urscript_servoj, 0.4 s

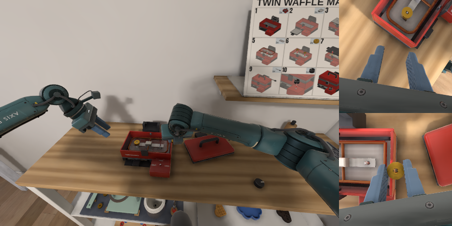R joints 73 16 -80 98 -129 86 66, 501 16 110, 42 10 -90, 22 -98 -1, 25. L joints 62 68 -58 99 -80 75 -41, 485 296 156, 19 -45 -87, -92 -39 0, 36. Torso joints 439. Base. Head 4 36. Camera 117 7 523, 81 6 -58, 7 -100 0
servoj([1.2667, 0.2801, -1.3993, 1.7118, -2.2581, 1.5052, 1.1568]) # right
rq_move(197) # right
servoj([1.0893, 1.1885, -1.0158, 1.7291, -1.3986, 1.3030, -0.7115]) # left
rq_move(172) # left
set_torso([0.439])
set_base([0.000, 0.000, 0.0000])
set_head([0.0730, 0.6207])

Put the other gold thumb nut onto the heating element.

servoj([1.2543, 0.0936, -1.4315, 1.5150, -2.3045, 1.4541, 1.1555]) # right
rq_move(255) # right
servoj([1.0891, 1.1885, -1.0155, 1.7292, -1.3978, 1.3025, -0.7118]) # left
set_head([0.0730, 0.6236])
